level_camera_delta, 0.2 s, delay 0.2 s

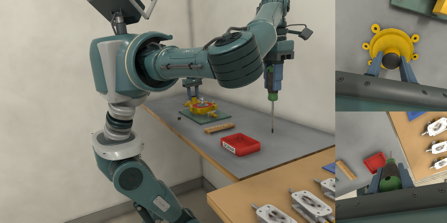R 286 151 652, -1 100 -2, 15 -2 -99, 32. L 121 337 1366, 1 100 0, -93 0 -36, 37. Base. Camera 380, -3 29 96, 99 11 0

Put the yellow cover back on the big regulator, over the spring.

R500500500500500500468 L500483500500500500464 B500500500
